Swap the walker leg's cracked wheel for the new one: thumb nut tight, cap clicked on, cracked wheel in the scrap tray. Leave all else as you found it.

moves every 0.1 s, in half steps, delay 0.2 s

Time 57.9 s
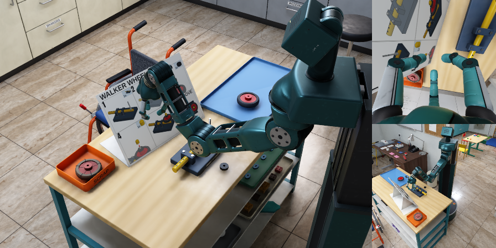C540 R465752565494599510549511413038t500472652i524514652m476514652e511747518

R586526554498520496500
R584526555499520498500
R582524555499520498500
R583526557499520498500
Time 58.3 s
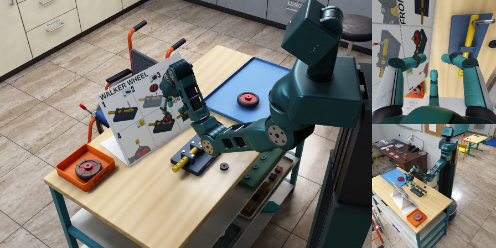C540 R484758576496600509535509407038t500472652i524514652m476514652e522752523

R584526559499520498500
R582526560497520499500
R581526561497518499500
R581526561500516500500
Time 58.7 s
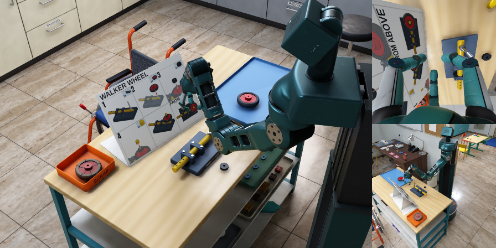C540 R503763588498600508521508403038t500472652i524514652m476514652e532754528

R579524562500516500500
R579526562499514498500
R578526565499512498500
R576524566500512500500
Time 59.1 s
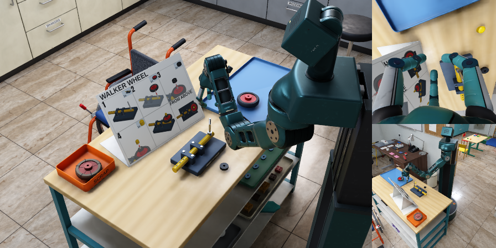C540 R520769602499600506508506400038t500472652i524514652m476514652e542754534

R576524566500512500500
R576524566500510500500
R576524566500510500500
R575524566500510500500
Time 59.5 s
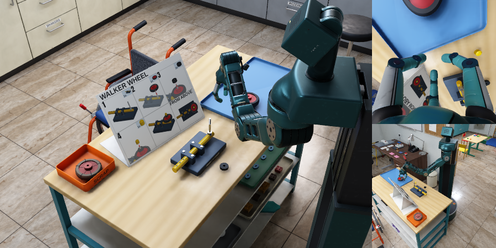C540 R537775616500600504499504400038t500472652i524514652m476514652e551750540

R571524564500508500500
R564520559500506500500
R546514543500506500500
R529508528
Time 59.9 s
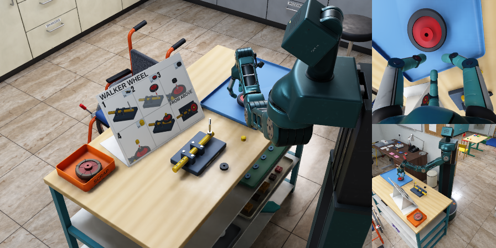C540 R552780628500600503492503400038t500472652i524514652m476514652e559741548

R516504516
R507502508
R502500504
hold
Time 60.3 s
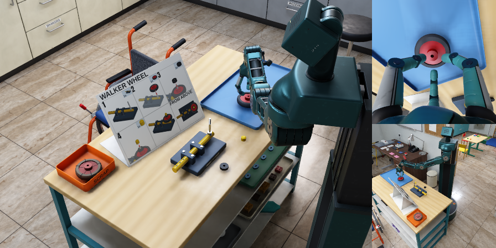C540 R562783637500600502489502401038t500472652i524514652m476514652e563733553

hold
hold
R501514502
R501528506500502500500t500503500i498499500m502499500
R503534505t500505500i496498500m504498500
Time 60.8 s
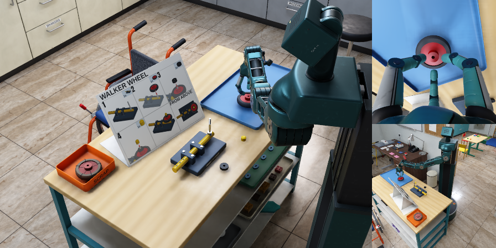C540 R562783638500600502489503401038t500472652i524514652m476514652e563733553

R501530502
R500518500t500505500i496498500m504498500
Rt500505500i496498500m504498500
Rt500505500i496498500m504498500
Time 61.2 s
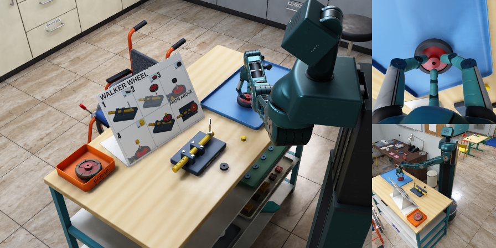C540 R562789638500600502488502401032t500476652i521512652m479512652e563731553

Rt500499500i496498500m499500500
R500500500t500509495i489494494m512493494
Rt500519490i477487486m524486485
Rt500520490i478487485m524486485
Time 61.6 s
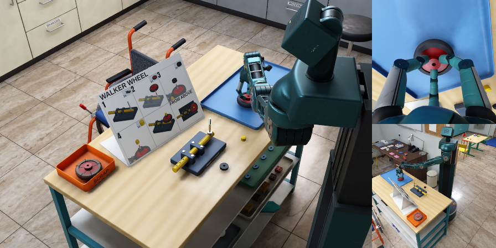C540 R562790638500600502488502401026t500479653i518510653m480511653e563731553

R500494500t500518491i479488487m523487486
R500484500e500486500
R500474500e500474500
R500466500e500466500
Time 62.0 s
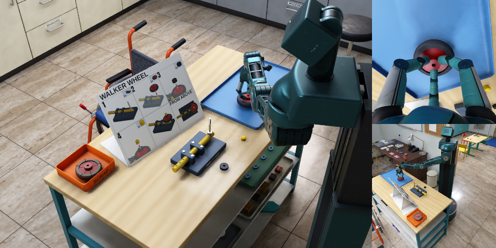C540 R562790638500600502488502401022t500481652i516509651m482511652e563731553

R499458498t500518491i478488487m525485485e499466498
R500448500t500521489i476486484m527484482e499464498
R500456500t500522488i474485482m529483480e500464500
R500464500t500524486i472484479m531481477e500464500
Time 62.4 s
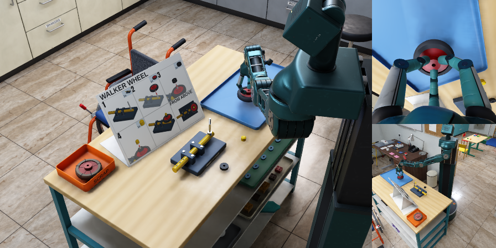C540 R562781638500600503488503401022t500481652i516509651m482511652e563725553

R499466498e500466500
R500466500i472484480e499464498
R500462500e500464500
R502464499e500466500
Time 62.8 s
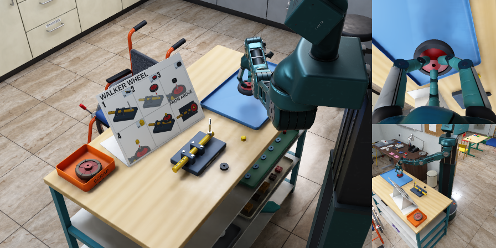C540 R562774639500600503488503401022t500482651i516509651m482511652e563717553

R502464499e501466497
R499464498e499464498
R499462498e500462500
R499460498e500460500
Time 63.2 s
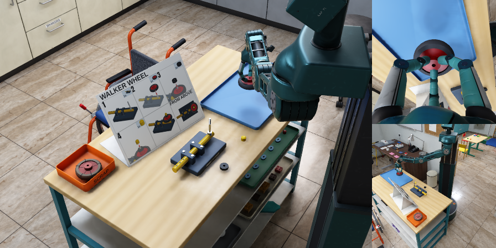C540 R562765639500600503488503401022t500482651i516509651m482511652e563710553

R500460500e500460500
R500460500e500462500
R500462500i472485481m532481477e500464500
R500466500e500464500
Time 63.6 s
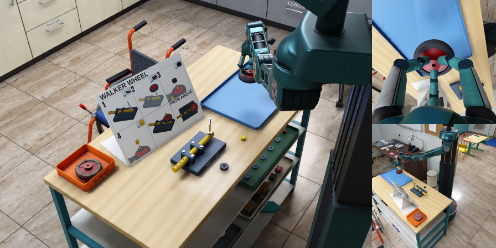C540 R562758638500600503488503401022t500482651i516509651m482511652e563701553

R500464500e500464500
R500464500e500466500
R500466500i472485481m531481477e500468500
R499466498i472485481m531480477e499468498
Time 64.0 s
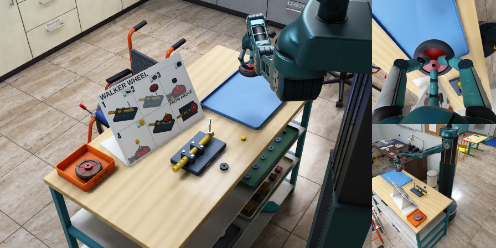C540 R562750638500600502488502401022t500482651i516509651m482511652e563693554

R499464498i472485481m531480477e499464498
R500462500i472486481m531480477e500462500
R502466499i472486481m531480477e500464500
R502464499i472486481m531480477e502464499
